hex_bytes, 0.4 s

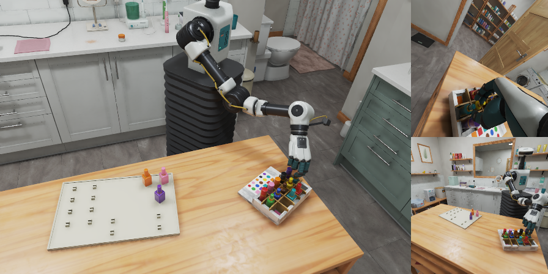R 394 813 792, -3 100 -5, 1 -5 -100, 22, tips 15 28 124, 23 65 125, 6 65 125, -10 40 66, -22 39 59. Base. Camera 923, 4 64 76, 100 -6 0

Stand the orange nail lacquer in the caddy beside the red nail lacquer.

42B8DD72480684E5B0C5D800800800800800800800800800800800800800800800800800800
